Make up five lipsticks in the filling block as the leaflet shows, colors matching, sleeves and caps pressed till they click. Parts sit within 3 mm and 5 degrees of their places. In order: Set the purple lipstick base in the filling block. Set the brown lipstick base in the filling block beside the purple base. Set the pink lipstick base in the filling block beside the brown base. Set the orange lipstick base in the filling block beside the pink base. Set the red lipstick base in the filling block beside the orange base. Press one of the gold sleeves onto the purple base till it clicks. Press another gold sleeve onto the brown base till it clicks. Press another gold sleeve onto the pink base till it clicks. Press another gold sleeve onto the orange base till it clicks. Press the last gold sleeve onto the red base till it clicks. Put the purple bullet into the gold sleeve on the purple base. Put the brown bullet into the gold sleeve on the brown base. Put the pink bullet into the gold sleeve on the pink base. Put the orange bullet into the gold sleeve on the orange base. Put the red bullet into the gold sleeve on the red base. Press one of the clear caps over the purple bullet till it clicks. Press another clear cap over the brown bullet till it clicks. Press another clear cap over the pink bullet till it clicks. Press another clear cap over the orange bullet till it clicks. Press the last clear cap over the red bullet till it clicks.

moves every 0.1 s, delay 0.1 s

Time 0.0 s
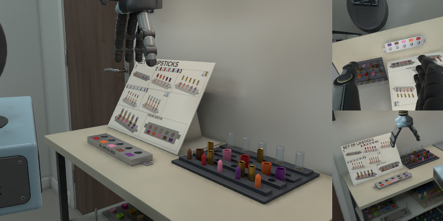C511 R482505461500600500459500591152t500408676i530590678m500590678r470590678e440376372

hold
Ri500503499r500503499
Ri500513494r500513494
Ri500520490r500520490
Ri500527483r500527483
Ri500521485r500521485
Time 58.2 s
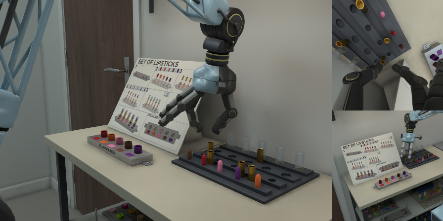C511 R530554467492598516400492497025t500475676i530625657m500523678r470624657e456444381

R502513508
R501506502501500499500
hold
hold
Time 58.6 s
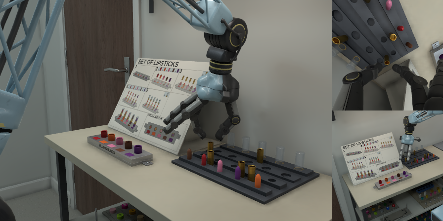C511 R532558470492598517400493496025t500475676i530625657m500523678r470624657e460446385

hold
hold
R499507500
R499514499
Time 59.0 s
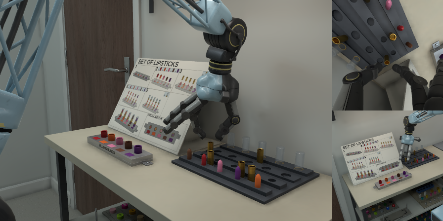C511 R532558470493598517400493496025t500475676i530625657m500523678r470624657e460446385

R500517499
R500513500t500502500m500499500
R500509500t500505500m500495500
R500506500t500505500
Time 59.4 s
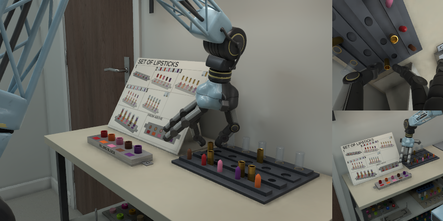C511 R531564470492598517400493496024t500475676i530625657m500522678r470624657e461446386

Rt500505500m500495500
Rt500505500m500495500
Rt500505500m500495500
Rt500506497i500498501m500490496r500499501
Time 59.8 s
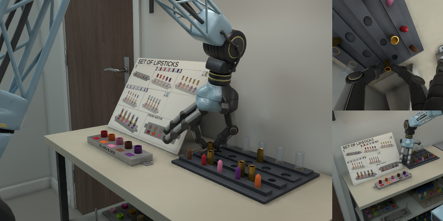C511 R531565470493598517400493496014t500480676i530625657m500517678r470624657e462447387

Rt500518491i500494505m500471485r500494505
Rt500530484i500493506m500456472r500493506
Rt500532482i500492506m500453468r500492506
R500493500t500532482i500492506m500453468r500492506
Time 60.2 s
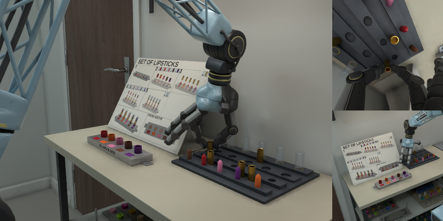C511 R531565470493598517400493496009t500483675i530619662m500515677r470619662e462447387

R500481500i500492506r500492506
R490472499t500531483i500492505r500492505
R474470498i500492505m500452468r500492505
R456475497i500492505r500492505
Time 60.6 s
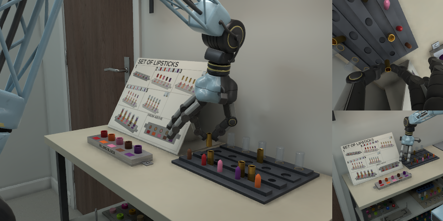C511 R529558469493598517400493496009t500483674i530609669m500515677r470609669e459445385

R445483497i500492505r500492505
R439490496i500492504r500492504
R437494496i500493503r500493504
R437497495i500494502r500494503
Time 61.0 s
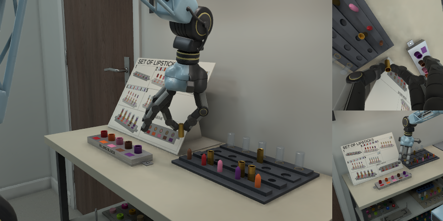C511 R507552467493598517400494496009t500483674i530599674m500515677r470599674e446440375

R440500496
R449502496
R460504497
R475506498
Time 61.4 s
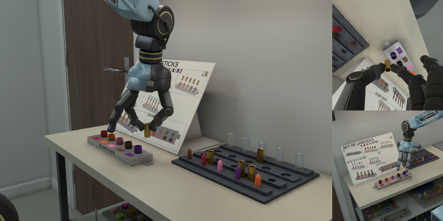C511 R487552466493598517400494497009t500483674i530595676m500515677r470595676e434437365

R488506500
R497504500
hold
hold
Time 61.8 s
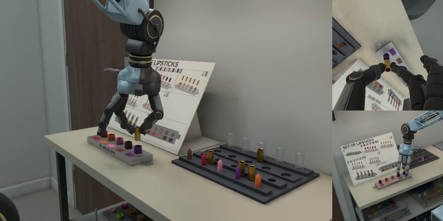C511 R480554465493598517400493496009t500483674i530594676m500515677r470595676e432437363

hold
hold
hold
R501502499502500502500
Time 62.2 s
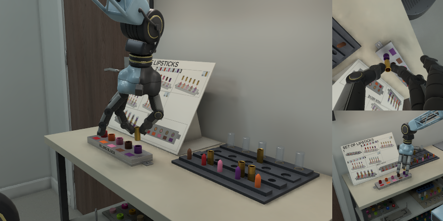C511 R480554465492598517400493496009t500483674i530594676m500515677r470595676e432437363

R502503499504500503500
R502507498
R501509499502500501500
R500511500
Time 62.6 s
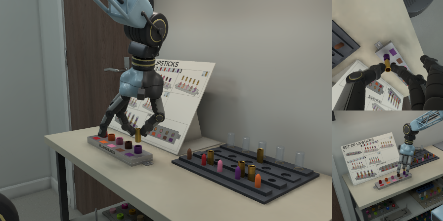C511 R481556465490597520401490496009t500483674i530594676m500515677r470595676e432437363

R500509500
R500508500
R500508500
R500510500
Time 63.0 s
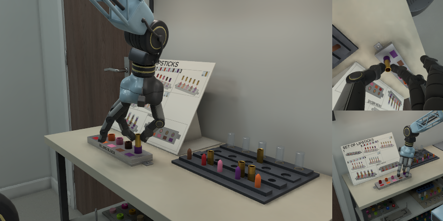C511 R481559465489597521401490496009t500483674i530594676m500515677r470595676e433437365

R500510500
R500510500
R500510499
hold
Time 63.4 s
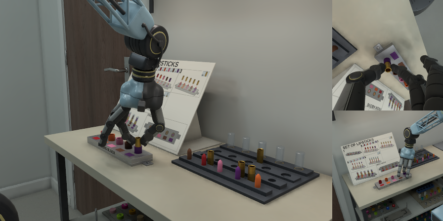C511 R481562465490597521401490496009t500484674i530594676m500516677r470595676e434437366

hold
R499504499t500523489m500462479
R499500499t500508497m500486495
R500499499t500499500m500499500
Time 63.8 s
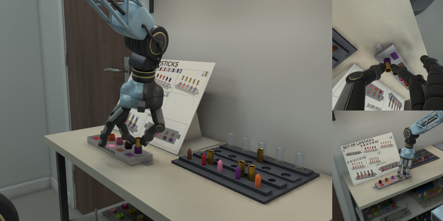C511 R481562465489597521401490496009t500484674i530594676m500516677r470595676e434437366

Rm500499500
Rm500500499
Rt500500499m500500499
Rt500497500i500504498m500503500r500504498
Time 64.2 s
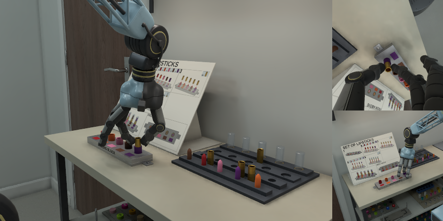C511 R481562465489597521401490496014t500482674i530594676m500518678r470595676e434437366

Rt500496500m500503500
Rt500496500m500503500
R500494500t500497501i500511495r500511494
R500483500t500498501i500514492r500516490
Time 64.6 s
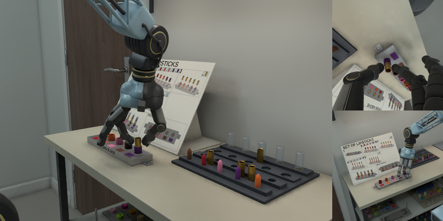C511 R481562465489597521401490496020t500479674i530598674m500521678r470598675e434437366

R508474496499500500500t500498501i500519488r500516490
R522472489497499500500t500498501i500516489r500515489
R538477481495498500500i500512491r500511491
R547485476495498499500i500507495m500501501r500508494
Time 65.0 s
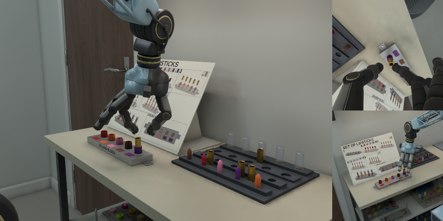C511 R486552462490598519401490495023t500476675i530619661m500522678r470618662e432437363

R552491472495498499500
R555495471495498499500
R557498470495498499500
R557501470495499499500t500499500
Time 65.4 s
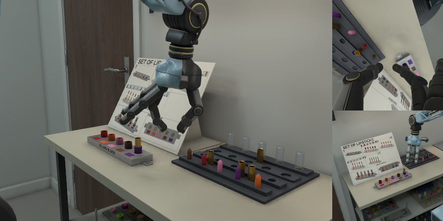C511 R507548451490599512401491493025t500476676i530624657m500523678r470624657e438438366

R556503470495499499500
R555506471495498498500r500500499
R552509472495498498500
R548512474495498498500r500501499
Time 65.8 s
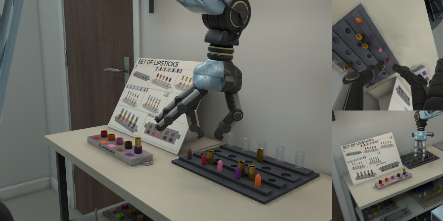C511 R530550440491599505401492491025t500475676i530624657m500523678r470623658e448440371

R540516479496499499500
R528519485496499499500
R516517491
R506511497
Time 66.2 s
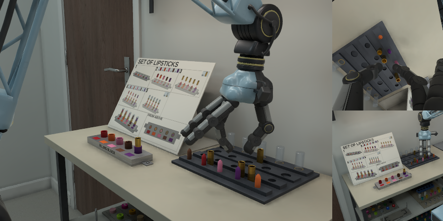C511 R544556432492600500401492490025t500475676i530624657m500523678r470625657e458443376

R501505500
R499502501500500499500
hold
R500500500
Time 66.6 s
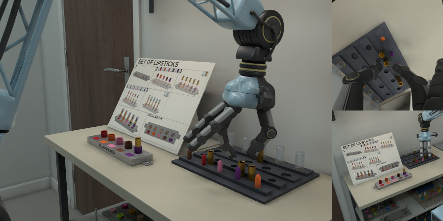C511 R545558432493600499401493490025t500475676i530624657m500523678r470625657e460444377

hold
hold
R500507500
R501514501
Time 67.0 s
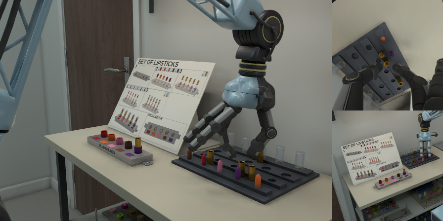C511 R545558432493600499401493490025t500475676i530624657m500523678r470625657e460444377

R501517501
R500514500t500501500m500497500
R499509499t500505500m500494500e501501505
R500506500
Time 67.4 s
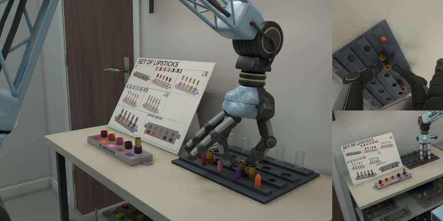C511 R545565432493600499401493490024t500475676i530624657m500522678r470625657e462445379

Rt500505500m500494499
Rt500505500m500494499
Rt500505500m500494500
Rt500511495i500498502m500482492r500497503
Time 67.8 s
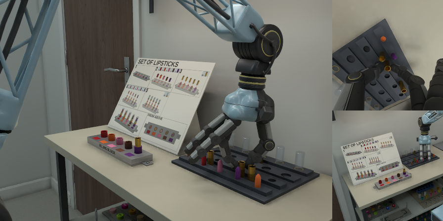C511 R546566432493600499401493490013t500480676i530624657m500517678r470625657e462445380

Rt500523488i500495504m500464479r500493506
Rt500533481i500492506m500451466r500493506
Rt500532482i500492506m500453468r500492506
R500493500t500532483i500492506m500452468r500492506
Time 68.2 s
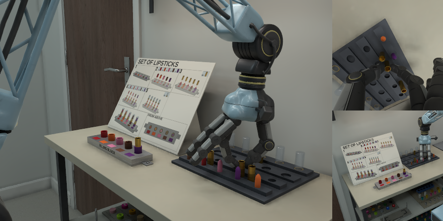C511 R546566432493600499401493490009t500482675i530618663m500515677r470619662e462445380

R500481500i500492505r500492506
R492473507500502500500i500492505r500492505
R478472520500505500500i500492505r500492505
R463479534500507500500i500492505r500492505
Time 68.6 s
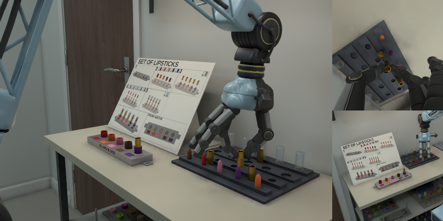C511 R544558434493600500401493491009t500483675i530608669m500515677r470608669e460444378

R453485541499507500500i500492505r500492505
R448491543499507500500i500491504
R444494543500507500500
R441495541501507500500i500495502m500452467
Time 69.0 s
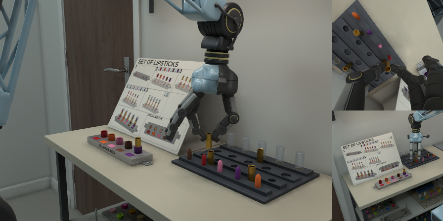C511 R525553449494600499400494502009t500483675i530598675m500515677r470600674e451441377

R439497538501507501500
R438498536500507501500
R438499533500507501500
R439500530500507501500
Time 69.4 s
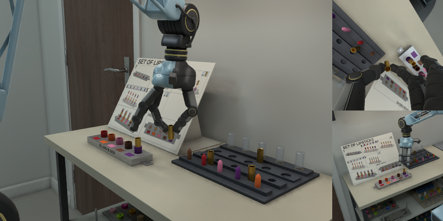C511 R500552464494600500401494512009t500483675i530595676m500515677r470599675e443440376

R441501526501507501500
R448503521500506501500
R458504516500506500500
R474505510500505501500
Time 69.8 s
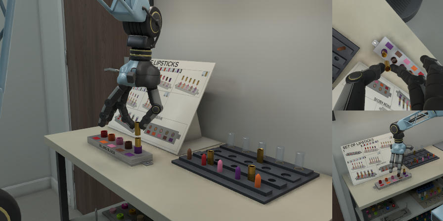C511 R477552473494600501402494521009t500483675i530595676m500515677r470599675e438439375

R488506504
R497504501
R500502500501500500500
hold
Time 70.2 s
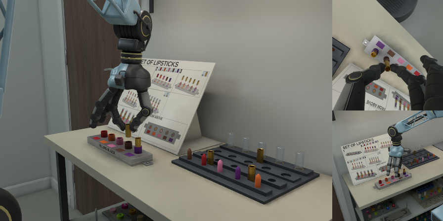C511 R472554475493600501403493524009t500483675i530595676m500515677r470599675e437439376

R501500499
hold
hold
hold
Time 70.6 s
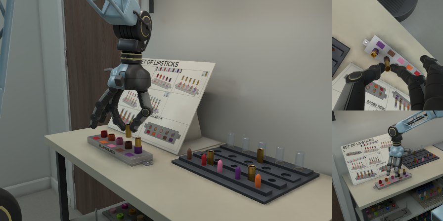C511 R472554475493600502403493524009t500483675i530595676m500515677r470599675e437439376

R500505501
R500509502
R500511501
R500509500
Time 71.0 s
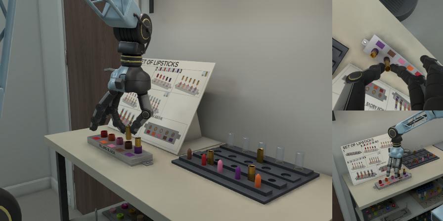C511 R472557475493600502403493524009t500483675i530595676m500515677r470599675e437439377

R500509500
R500509500
R500510499
R500510499
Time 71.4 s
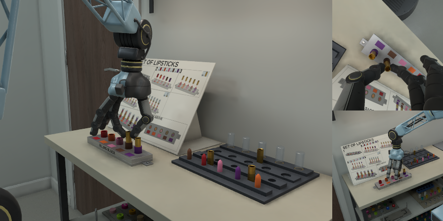C511 R472560475493600502403493524009t500483675i530595676m500515677r470599675e438440378

R500510500
R500509500
R500509500
hold
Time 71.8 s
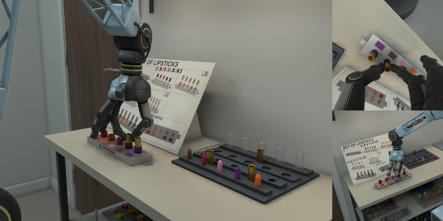C511 R472562475493600502403493524009t500483674i530595676m500515677r470599675e439440379

hold
R499503500t500517493m500473487
R499498500t500499500m500499500
R499498500m500499500
